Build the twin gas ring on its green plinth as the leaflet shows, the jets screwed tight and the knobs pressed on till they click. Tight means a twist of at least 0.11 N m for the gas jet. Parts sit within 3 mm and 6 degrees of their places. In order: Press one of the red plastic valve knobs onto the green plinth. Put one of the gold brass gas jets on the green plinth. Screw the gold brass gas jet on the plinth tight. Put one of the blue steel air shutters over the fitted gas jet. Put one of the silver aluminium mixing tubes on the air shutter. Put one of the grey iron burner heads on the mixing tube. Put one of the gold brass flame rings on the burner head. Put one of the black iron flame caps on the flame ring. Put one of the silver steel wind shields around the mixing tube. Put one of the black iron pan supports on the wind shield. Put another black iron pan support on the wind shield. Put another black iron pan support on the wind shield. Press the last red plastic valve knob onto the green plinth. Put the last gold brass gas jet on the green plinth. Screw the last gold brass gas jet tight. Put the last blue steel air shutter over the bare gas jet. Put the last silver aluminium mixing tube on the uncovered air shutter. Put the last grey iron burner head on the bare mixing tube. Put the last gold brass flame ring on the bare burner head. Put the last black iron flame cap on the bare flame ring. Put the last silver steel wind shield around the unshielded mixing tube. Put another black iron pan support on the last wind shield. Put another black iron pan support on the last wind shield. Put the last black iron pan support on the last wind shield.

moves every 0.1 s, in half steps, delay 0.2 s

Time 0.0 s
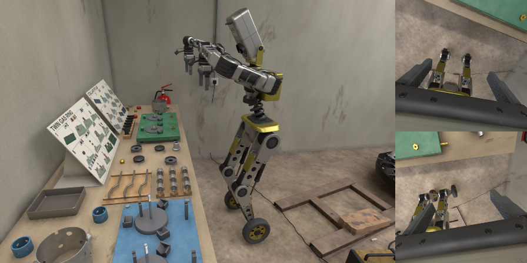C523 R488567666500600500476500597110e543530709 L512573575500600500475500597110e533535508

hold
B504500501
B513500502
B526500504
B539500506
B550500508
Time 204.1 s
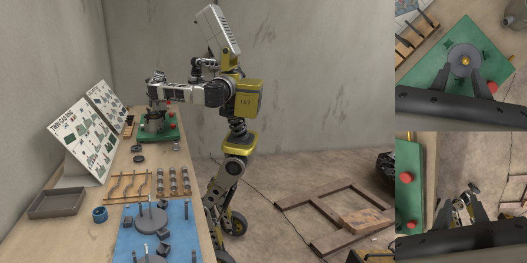C523 R501598627501600500584499555036e566552661 L432609605475593528575500566042e453565520

R430516486499478501500 L521472388491478492500
R430516486500480503500 L521478385493478490500
R430516486501480501500 L521480385491478489500
R430518486500480500500e434490482 L521482385491478489500
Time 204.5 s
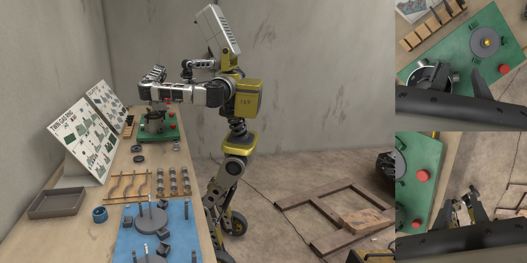C523 R486602624501600500574500567036e550549660 L436601582476595520564500577042e446560502

R430518486499480501500 L521484385493480490500
R430516486500480503500 L522484383494480489500
R430516486501480501500 L524484385494478489500
R430516486500480500500 L522484386494478489500e516486408
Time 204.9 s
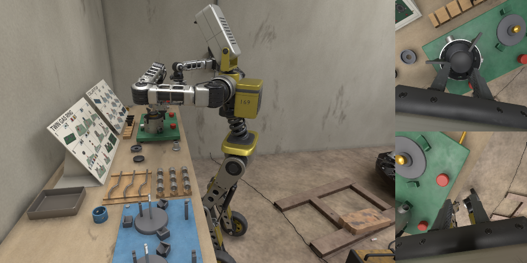C523 R471606621501600500564500577036e536548656 L440596557480597512551500586042e444559483

R430518486500480500500 L522484386493478487500e524474402
R430518486501480501500 L524482385494478489500
R430520486500480503500 L524482385495480487500
R433522486499480501500 L522484386495480487500
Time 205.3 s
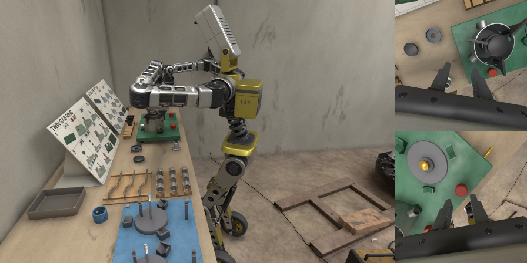C523 R456610619501600500551500586036e522550650 L445593533486599506537500593042e447556463

R435522488500480500500 L522486386495478487500
R440522487501482501500 L522490386497478489500
R449522490501486501500 L522496389497480489500
R459522491501490501500 L521506399497484489500
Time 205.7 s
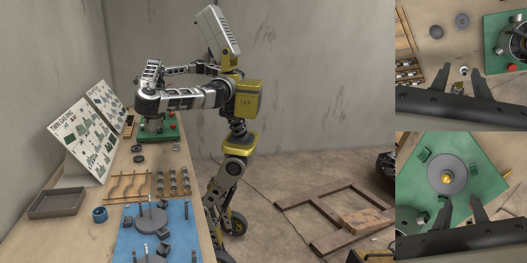C523 R441614616501600500538500593036e510553641 L450589509493600502522500598042e457556442

R467520494499494501500 L518518417497488492500
R476518496499496501500 L513528440498492496500
R484516499 L508530466
R493512499 L504524484
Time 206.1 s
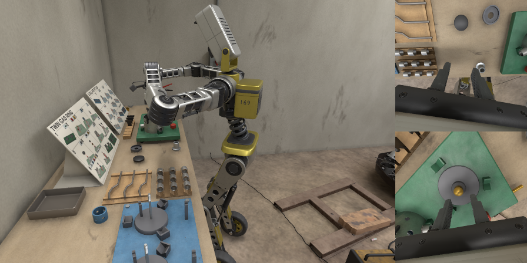C523 R433619614501600499532500595036e502556634 L454591489499600500511500599042e473558425

R497508500 L498512496
L499504499
hold
hold
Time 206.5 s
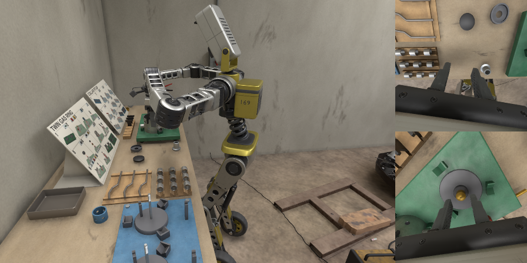C523 R431621614500600500531500595036e501558632 L455595486500600500510500599042e479560421

R500514500500500500497
R500528500
R500536500
R500532500
R501522499
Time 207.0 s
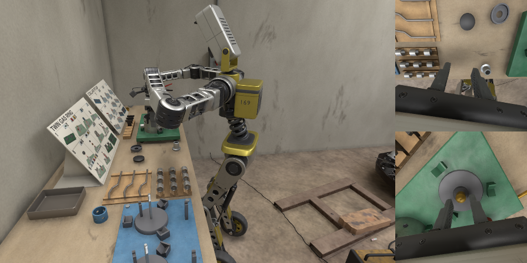C523 R431624614500600500531500595033e501560632 L454596486500600500510500599042e479560420

R500510500
R500504500
hold
hold
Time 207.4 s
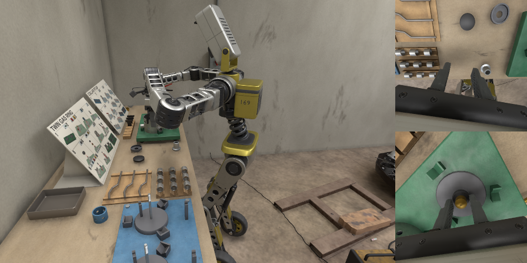C523 R431629614500600500531500595033e500562631 L454596486500600500510500599042e479560420

R500500500500500500467
hold
hold
hold
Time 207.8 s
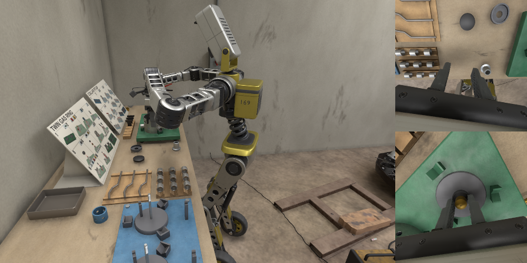C523 R431629614500600500531500595027e500562631 L454596486500600500510500599042e479560421

R500500500500506500500
R500500500500544500500
R500500500500586500500e497490500
R500500500500606500500
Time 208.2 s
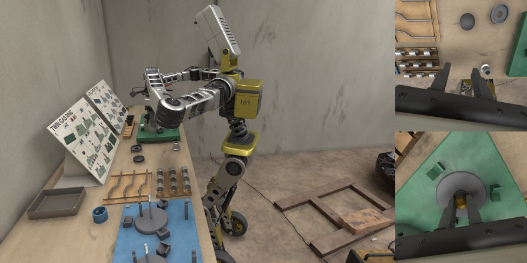C523 R431629614500600500536500593021e500562631 L454596486500600500510500599042e479560421

R500500500501608499500
R500500500501608499500
R500500500500608500500
R500500500500608500500
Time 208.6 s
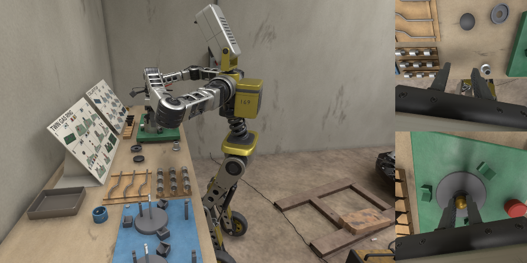C523 R431629614500600500591500542021e500561631 L454596486500600500510500599042e479559420

R500500500500610500500
R500500500500610500500
R500500500500608500500
R500498500500608500500
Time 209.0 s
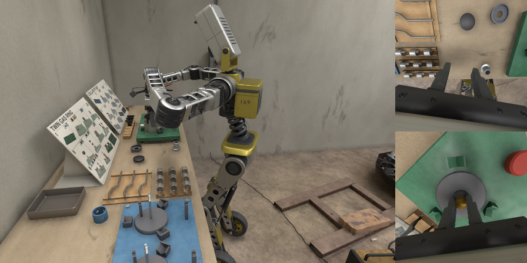C523 R431629614500600500593500463021e500560631 L454596486500600500510500599042e479559420

R500498500500610500500e497490497
R500498500500610500500
R500498500500608500500
R499498501501608499500
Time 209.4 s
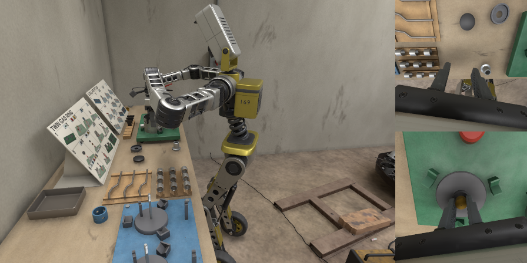C523 R431629614500600500538500407021e500559631 L454596486500600500510500599042e479559420

R499498501500610500500
R499498501500610500500
R499498501500610500500
R499498501500608500500
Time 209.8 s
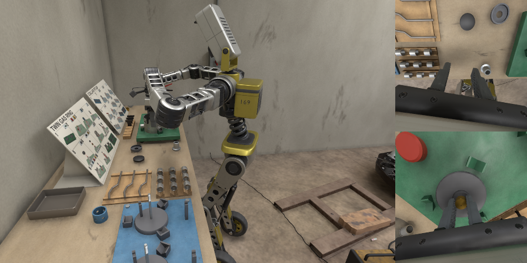C523 R431629614500600500459500409021e500558631 L454596486500600500510500599042e479559420

R499498501500608500500e500488497
R499498501500610500500
R499498501501610499500
R499498501501610499500
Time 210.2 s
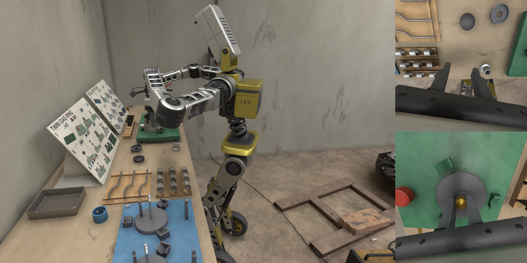C523 R431629614500600499406500466021e499557630 L454596486500600500510500599042e479559420

R499498501501610501500
R500498503501608501500
R500498503500604500500
R500498500500578500500
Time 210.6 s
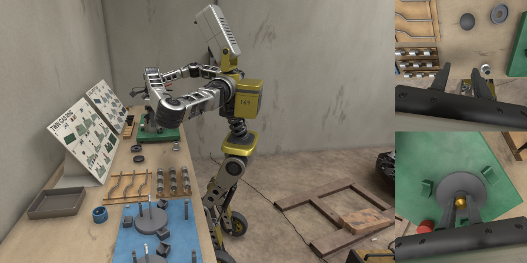C523 R431629614500600500411500545021e499556630 L454596486500600500510500599042e479559420

R500498500500546500515
R500498500500522500512
hold
hold
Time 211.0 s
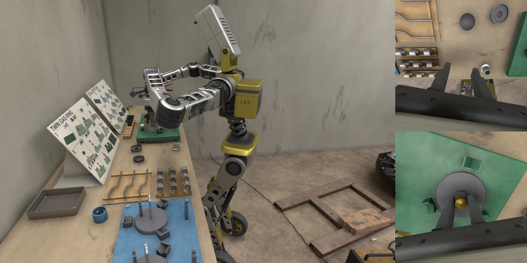C523 R431629614500600500442500582033e499555629 L454596486500600500510500599042e479559420

R500502500500492500500
R500500500500454500500
R500500500500414500500
R501500501500396500500
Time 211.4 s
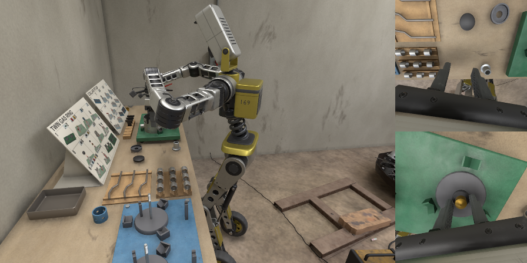C523 R431629614500600500439500579033e499554629 L454596486500600500510500599042e479559420

R501500501500394500500
R500500500500392500500e499498499
R500502500500392500500
R499500499500392500500
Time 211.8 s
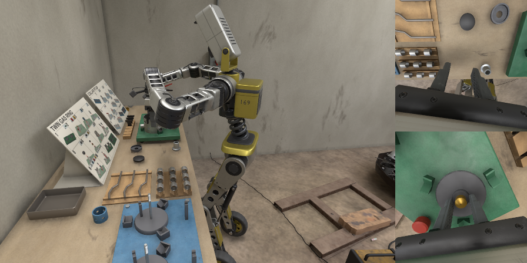C523 R431629614500600500403500525033e500556630 L454596486500600500510500599042e479559420

R500502500500392500500
R500500500500392500500
R501500501500392500500
R500498500500392500500
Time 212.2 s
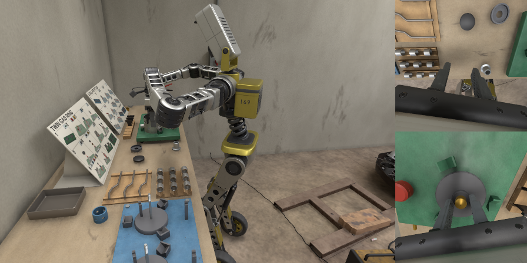C523 R431629614500600500415500448033e499557630 L454596486500600500510500599042e479559420

R500500500500392500500
R500500500500392500500
R500500500500392500500
R500500500500392500500
